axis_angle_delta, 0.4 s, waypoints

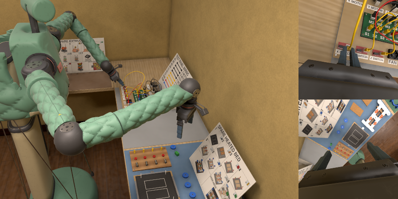R 729 -595 434, 0 0 -100, -65 -76 0, 110. L 545 445 62, 57 -1 -82, -1 -100 0, 11. Base. Camera 378 -1513 1246, 16 81 -56, 98 -19 2

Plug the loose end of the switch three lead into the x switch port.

right position: 0.0 0.0 0.0; rotation: -0.05 0.11 0.99 0.8
left position: 1.1 0.0 -1.6; rotation: -0.03 0.99 -0.10 0.4; gripper: 0.0
base: 0.0 0.0 0.0
